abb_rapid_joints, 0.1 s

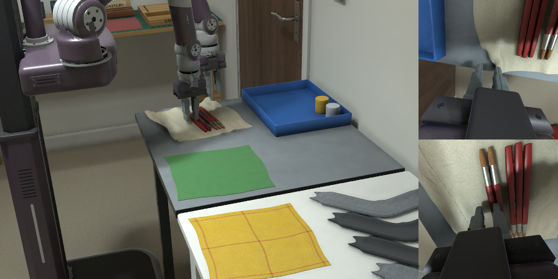R joints -33 56 22 93 3 10 -68, 367 14 25, -2 0 -100, 99 15 -2, 20. L joints -1 49 33 77 22 19 -109, 480 151 50, 4 -13 -99, -100 -1 -4, 22. Torso joints 801. Base. Camera 21 -1671 766, 21 88 -43, 97 -25 -5
T_ROB_R: MoveAbsJ [-33.2,56.1,22.1,92.9,2.9,9.8,-68.2], vmax, fine, tool0;
T_ROB_R: g_MoveTo 19.9;
T_ROB_L: MoveAbsJ [-1.4,49.4,33.2,76.8,22.1,19.4,-109.2], vmax, fine, tool0;
T_ROB_L: g_MoveTo 22.3;
Set_torso [801.5];
Set_base [0.0,0.0,0.0];

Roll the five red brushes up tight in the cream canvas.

T_ROB_R: MoveAbsJ [-33.2,56.3,22.1,92.6,3.3,10.0,-68.7], vmax, fine, tool0;
T_ROB_R: g_MoveTo 20.1;
